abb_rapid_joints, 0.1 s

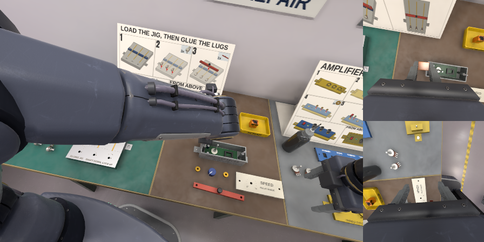R joints 57 26 41 94 -40 64 -106, 423 -442 122, 1 0 -100, -98 -22 0, 76. L joints -64 54 -27 90 -21 44 76, 468 -96 123, 40 13 -91, 30 -96 0, 27. Torso joints 537. Base. Camera 178 -111 575, 54 16 -83, 40 -91 8
T_ROB_R: MoveAbsJ [57.3,25.7,40.5,93.6,-39.9,64.0,-106.1], vmax, fine, tool0;
T_ROB_R: g_MoveTo 75.7;
T_ROB_L: MoveAbsJ [-64.3,54.2,-26.6,89.7,-21.5,43.9,76.5], vmax, fine, tool0;
T_ROB_L: g_MoveTo 26.7;
Set_torso [536.9];
Set_base [0.0,0.0,0.0];

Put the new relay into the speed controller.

T_ROB_L: MoveAbsJ [-64.4,60.1,-24.0,79.3,-19.8,49.1,75.7], vmax, fine, tool0;
T_ROB_L: g_MoveTo 0.0;
Set_base [0.0,0.1,0.0];
